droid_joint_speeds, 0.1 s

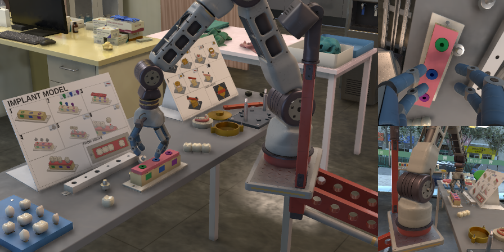R joints -35 21 115 -2 44 36, 695 267 89, 2 -2 -100, 100 1 2, 46, tips 19 -31 146, 18 31 146, -18 31 146, -18 -31 146. Torso joints 369. Base. Camera 82 1785 826, 28 -88 -37, -95 -30 0

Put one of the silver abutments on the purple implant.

[0.00, 0.16, -0.26, -0.13, 0.02, -1.85, 0.63, 0.000, 0.000, 0.000, 0.000, 0.000, 0.000, 0.000, 0.000, 0.000, 0.000, 0.000, 0.000, 0.000, 0.000, 0.000, 0.00]
